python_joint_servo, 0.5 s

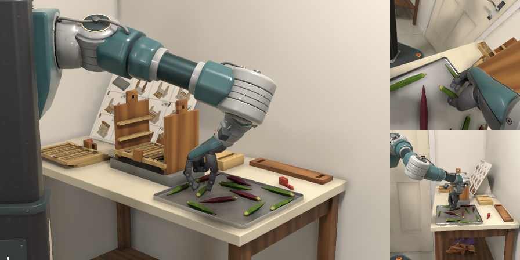R joints 122 119 -143 106 107 -64 -85, 266 -405 807, 0 -1 -100, 38 93 -1, 21, tips 15 28 125, 24 65 126, 6 64 125, -10 40 66, -21 39 60. Torso joints 706. Base. Camera -1221 -309 1342, 97 -5 -25, -5 -100 0
arm.servo_j([2.129, 2.071, -2.492, 1.844, 1.862, -1.111, -1.491])
arm.gripper.move(0.021)
arm.move_thumb(0.015, 0.028, 0.125)
arm.move_index(0.024, 0.065, 0.126)
arm.move_middle(0.006, 0.064, 0.125)
arm.move_ring(-0.010, 0.040, 0.066)
arm.move_little(-0.021, 0.039, 0.060)
torso.move(0.706)
base.move(0.000, 0.000, 0.000)

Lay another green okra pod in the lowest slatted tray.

arm.servo_j([2.161, 2.070, -2.546, 1.818, 1.857, -1.090, -1.513])
arm.gripper.move(0.019)
arm.move_thumb(0.015, 0.031, 0.124)
arm.move_index(0.024, 0.063, 0.125)
arm.move_middle(0.006, 0.063, 0.125)
arm.move_little(-0.021, 0.039, 0.059)
base.move(0.000, 0.000, -0.001)
